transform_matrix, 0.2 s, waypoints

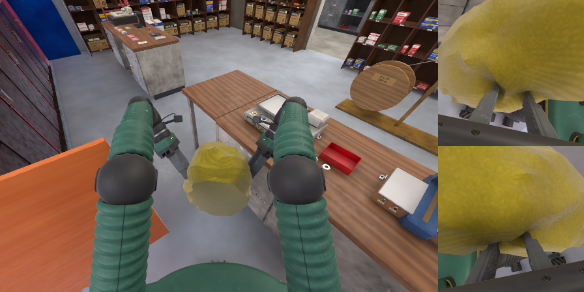R 453 -105 990, -44 51 -73, 85 0 -52, 41. L 459 110 990, -41 -52 -75, -87 -3 50, 42. Base. Head 0 47. Camera 114 -2 1497, 68 0 -73, 0 -100 0
right matrix: 0.268 0.854 -0.445 0.453 0.858 -0.001 0.514 -0.105 0.439 -0.520 -0.733 0.990; gripper: 0.041
left matrix: 0.286 -0.865 -0.412 0.459 -0.853 -0.034 -0.520 0.110 0.436 0.500 -0.748 0.990; gripper: 0.042
base: 0.000 0.000 0.000
head: 0.001 0.822

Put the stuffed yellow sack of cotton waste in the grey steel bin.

right matrix: 0.278 0.857 -0.433 0.453 0.844 -0.003 0.536 -0.095 0.458 -0.515 -0.725 0.991; gripper: 0.039
left matrix: 0.285 -0.866 -0.412 0.457 -0.840 -0.018 -0.543 0.100 0.463 0.500 -0.732 0.992; gripper: 0.039
base: 0.041 -0.040 0.125
